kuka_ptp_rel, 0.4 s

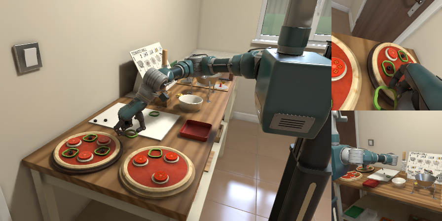R joints 75 34 -83 108 -123 61 -144, 529 41 63, 1 0 -100, 74 67 1, 27, tips 16 18 107, 16 75 107, 7 45 62, -10 43 56, -22 42 51. Torso joints 680. Base. Camera 257 728 507, 18 -89 -42, -97 -22 4

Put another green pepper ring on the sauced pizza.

PTP_REL {A1 -0.14, A2 -9.69, A3 -2.30, A4 -0.34, A5 1.96, A6 -1.55, A7 -6.05}
GRIP(12.2)
